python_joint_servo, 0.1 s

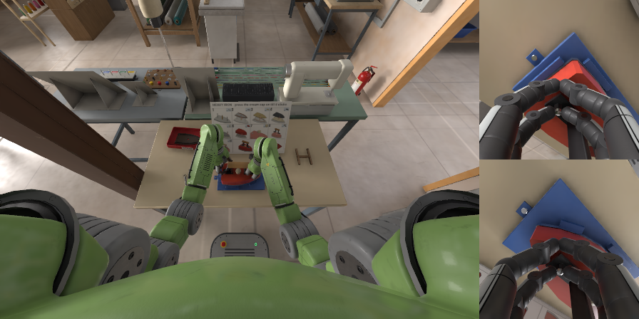R joints -17 -17 42 81 139 126 15, 444 -75 89, 7 8 -99, -73 68 0, 0, tips 18 -6 147, 18 6 148, -18 12 146, -18 -10 147. L joints -12 -3 36 71 133 139 -82, 469 85 89, -9 -9 -99, 74 -68 0, 0, tips 18 6 146, 18 -6 147, -18 -11 147, -18 11 146. Torso joints 848. Base. Head 0 60. Camera 98 0 827, 50 0 -87, 0 -100 0
right.servo_j([-0.289, -0.294, 0.738, 1.420, 2.421, 2.205, 0.269])
right.gripper.move(0.000)
right.move_thumb(0.018, -0.006, 0.147)
right.move_index(0.018, 0.006, 0.148)
right.move_middle(-0.018, 0.012, 0.146)
right.move_ring(-0.018, -0.010, 0.147)
left.servo_j([-0.215, -0.048, 0.636, 1.241, 2.324, 2.428, -1.425])
left.gripper.move(0.000)
left.move_thumb(0.018, 0.006, 0.146)
left.move_index(0.018, -0.006, 0.147)
left.move_middle(-0.018, -0.011, 0.147)
left.move_ring(-0.018, 0.011, 0.146)
torso.move(0.848)
base.move(0.000, 0.000, 0.000)
head.move(0.001, 1.049)

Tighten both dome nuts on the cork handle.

right.servo_j([-0.313, -0.296, 0.707, 1.458, 2.403, 2.197, 0.504])
right.move_thumb(0.018, -0.004, 0.145)
right.move_index(0.018, 0.002, 0.145)
right.move_middle(-0.018, 0.008, 0.145)
right.move_ring(-0.018, -0.005, 0.145)
left.servo_j([-0.230, -0.034, 0.661, 1.185, 2.308, 2.422, -1.623])
left.move_thumb(0.018, 0.005, 0.145)
left.move_index(0.018, -0.003, 0.145)
left.move_middle(-0.018, -0.006, 0.145)
left.move_ring(-0.018, 0.006, 0.145)
head.move(0.001, 1.047)
